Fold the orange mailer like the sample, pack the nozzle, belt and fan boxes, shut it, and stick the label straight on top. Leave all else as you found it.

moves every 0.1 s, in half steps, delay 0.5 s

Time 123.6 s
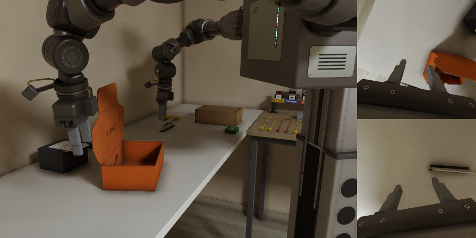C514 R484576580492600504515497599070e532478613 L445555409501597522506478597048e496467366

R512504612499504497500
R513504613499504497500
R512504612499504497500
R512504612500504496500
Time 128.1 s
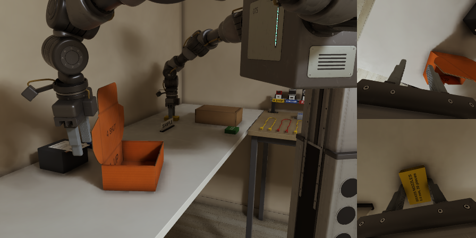C514 R493597651500600500523500597049e528492610 L445555409501597522506478597048e496467366

R503394499500500500497
R503434499498500499497
R501476498498500499497
R498498499501500498497
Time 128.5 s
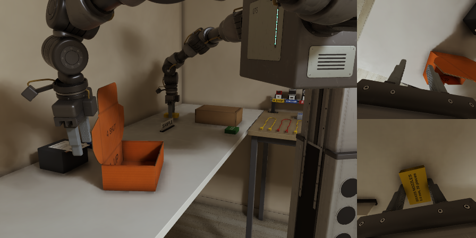C514 R492587651500600500523500597049e533484613 L445555409501597522506478597048e496467366

R500500500501500498497
R500498500500500500497
R498498475500506500497
R492498433500514500497
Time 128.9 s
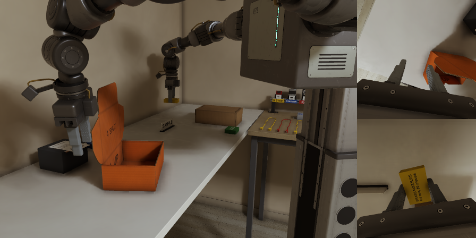C514 R493570650500600500523500597049e538479615 L445555409501597522506478597048e496467366

R488498398500520500497
R487498387499522502497
R487498387499524502497
R487498385498524499497
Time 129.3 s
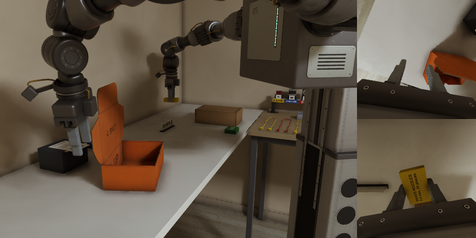C514 R492570649500600500524500597049e538479615 L445555409501597522506478597048e496467366

R487500387498524499497
R487500387498522499497
R487500385498522499497
R487498385498522499497
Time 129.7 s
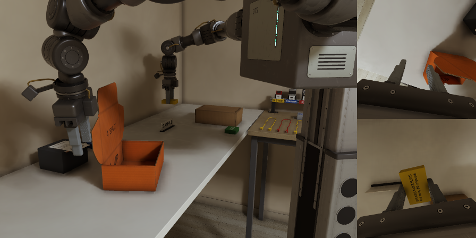C514 R489569627500600501538500592049e545479617 L445555409501597522506478597048e496467366

R487498385500524500497e452494485
R487500387500524500497e444492479
R487500387497524501497e435492474 Le501500498
R487500387498522499497
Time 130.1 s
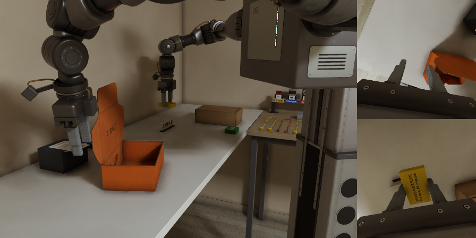C514 R487570607500600500551499586049e541478616 L445555409501597522506478597048e496467366

R486498389498522499500
R488498390498522499497
R488498388500524500497
R488498388500524500497
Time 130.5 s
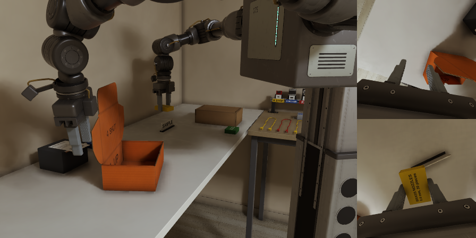C514 R484569584500600501565500576049e530477612 L445555409501597522506478597048e496467366

R487500387498524499497e413496431
R487498387498522499497e416494423
R487498387500522500500e416486413
R487498387500524500497e424488405
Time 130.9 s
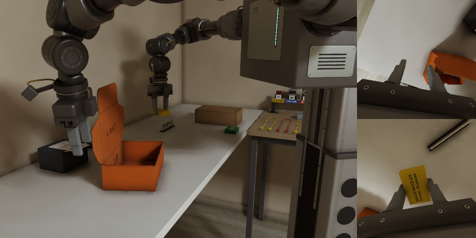C514 R481569561500600500576500565049e513477603 L445555409501597522506478597048e496467366

R487498387500524500497e429492403 Le500496500
R488500388498524499497e438498403
R488500390500522500497
R487498387500522500500
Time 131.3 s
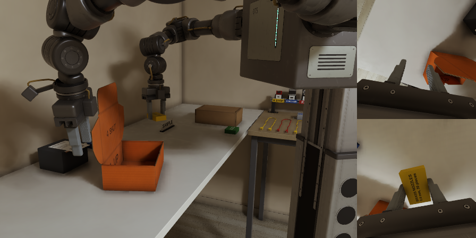C514 R478569538500600500585500552049e496476587 L445555409501597522506478597048e496467366

R488498388500522500497e457488389
R487498387497524501497e466482389 Le501500498
R488498390499522502497
R488498390500522500500
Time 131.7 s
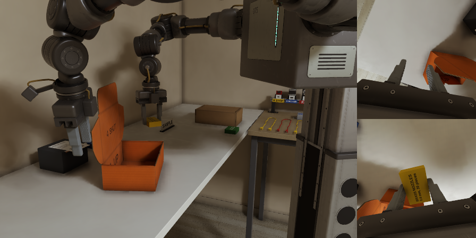C514 R474569512500600500594500535049e482475566 L445555409501597522506478597048e496466366

R486498389500522500500
R486500389500524500497
R488504388500522500500e501498389 Le500500500
R488508390499522502497e506490387
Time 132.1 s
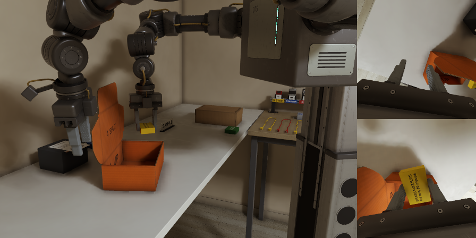C514 R472569491500600500598500521049e474474543 L445555409501597522506478597048e496466366

R489532412499518502497e511514406
R495570447499510502497e510550437
R498600479498504499500e510580472
R497612497
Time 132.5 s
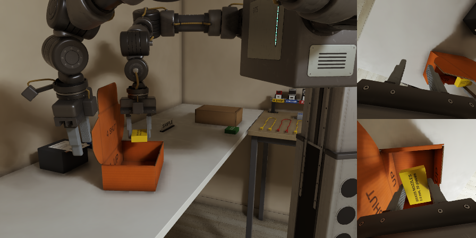C514 R469569468501600500600499504049e473476520 L445555409501597522506478597048e496466366

R498596504
R501560503
R502526501501500503512
hold
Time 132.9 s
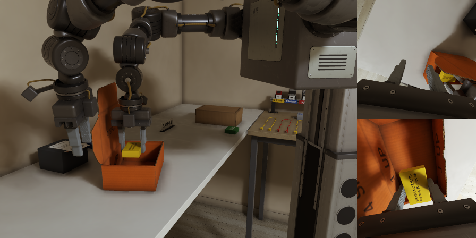C514 R467579452500600501600500494049e475484505 L445555409501597522506478597048e497466366

R501502503
hold
hold
hold
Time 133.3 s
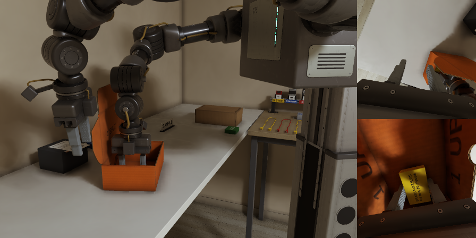C514 R466595452501600500600499494049e477494503 L445555409501597522506478597048e496466366

hold
hold
hold
R500498500
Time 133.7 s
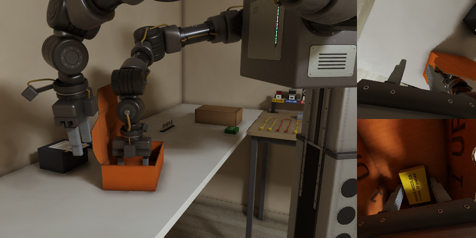C514 R467596452500600500600500494061e477494503 L445555409501597522506478597048e496466366

hold
R500498500
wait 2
R500454500
R500408500
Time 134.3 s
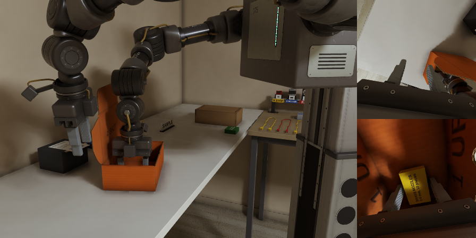C514 R467596452500600500600500494061e477494503 L445555409501597522506478597048e496466366

R501384507
R505390518500502500500e487422534
R507408549497506501500e488430562 Le501504498
R511434579497508501500
R512456602496510500500
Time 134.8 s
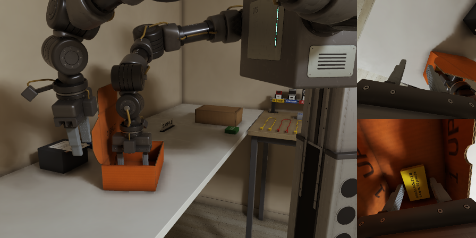C514 R466586452500600500600500494061e475488505 L445555409501597522506478597048e496466366

R514470611496512500517
R515474614496514500500
R516476612497514501500
R517478610497512501500e525480616
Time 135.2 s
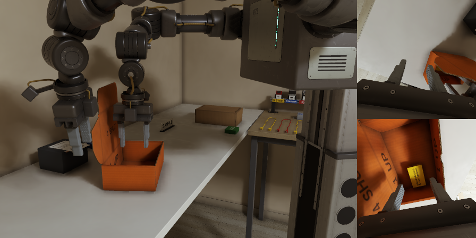C514 R468567461498600499600501490061e473474518 L445555409501597522505477597048e497466366

R511480610496512500500
R490490607496514500500
R466502601496514500500
R439518584496514500500
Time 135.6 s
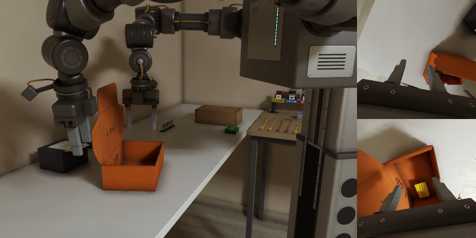C514 R471562484497600496598502481078e474471543 L445555409501597522506478597048e496466366

R419530569495514502500
R408536560497512503500e514520524
R407538557497512503500e507516514
R406538559497512503500
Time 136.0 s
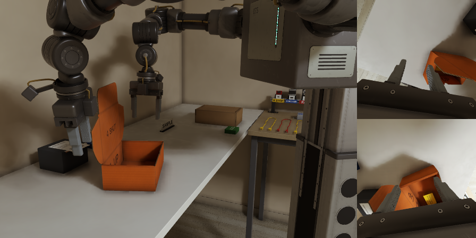C514 R470559506496600492596502472078e483470567 L445555409501597522506478597048e496467366

R408538560495514502500
R406536559495514502500
R406538559495512502500
R405538556497512503500
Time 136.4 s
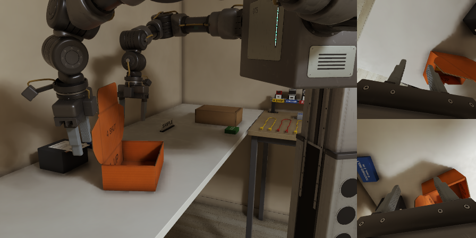C514 R452566520494599490593501463078e486474574 L445555409501597522506478597048e496466366

R411536553497512501500
R444522532497508501500
R478506510
hold
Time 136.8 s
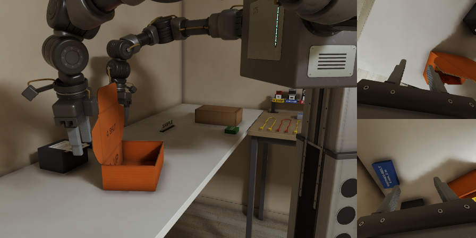C514 R434574533493599486589500455078e485479572 L445555409501597522506478597048e496466366

hold
R499500497
R495506498502500501500
R478530501504502506500
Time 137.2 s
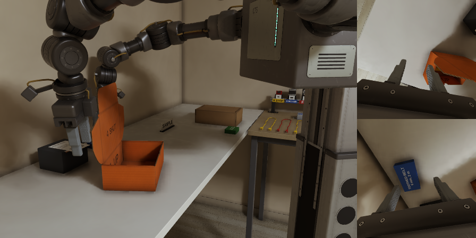C514 R422579540492598485586499450078e482484566 L445555409501597522506478597048e496466366

R459554504507502510500
R462572501
R476576494
R491556491
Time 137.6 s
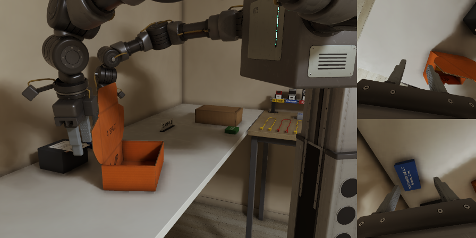C514 R421579540491598485586500450078e482484565 L445555409501597522506478597048e496466366

R498530495
R500510500
hold
R500500500
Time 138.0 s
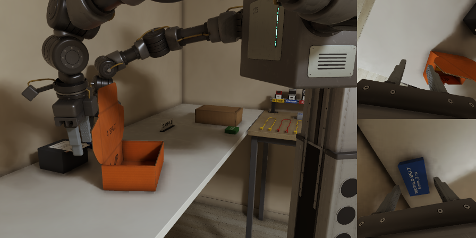C514 R415592540487598488586505449078e479495554 L445555409501597522506478597048e496466366

R498500499500502500497
R498500499500502500497
hold
R502498501500500500497
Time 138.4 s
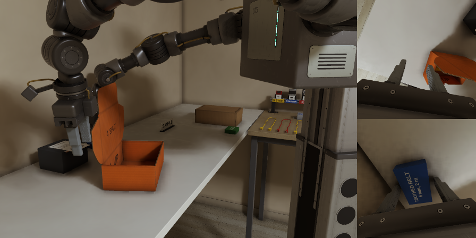C514 R414596540487598488586505449078e479498551 L445555409501597522506478597048e496466366

hold
R500498500500500500497
R500500500
R500500500500500500497
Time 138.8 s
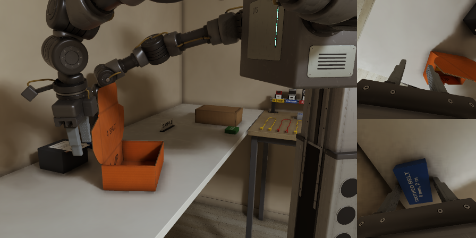C514 R414596540487598488585505448075e479498551 L445555409501597522506478597048e496466366

hold
R500500500500500500497
hold
R501500498500500500497
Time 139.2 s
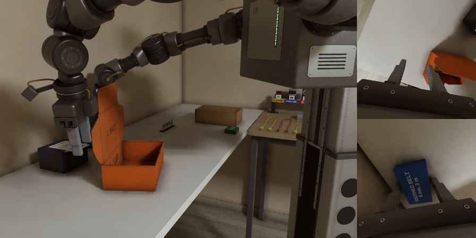C514 R414596540487598488585505448069e479498551 L445555409501597522506478597048e496466366

hold
R502498501500500500497
hold
R500500500499500502497
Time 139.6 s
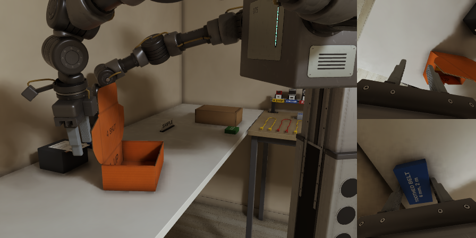C514 R414596540487598488585505448063e479498551 L445555409501597522506478597048e496466366

hold
R500500500500500500497
R500496500500500500497
R500484500500500500497
